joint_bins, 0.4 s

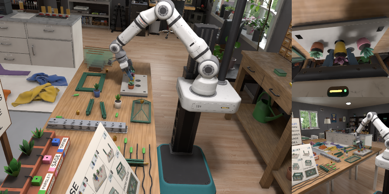R joints 106 41 97 -8 69 -11, -97 -439 73, 1 47 -88, -100 2 0, 38. Torso joints 534. Base. Camera 1294 -432 733, -86 6 -50, 3 100 8

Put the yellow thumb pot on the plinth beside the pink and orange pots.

128 131 128 128 125 129 65 128 128 128 128
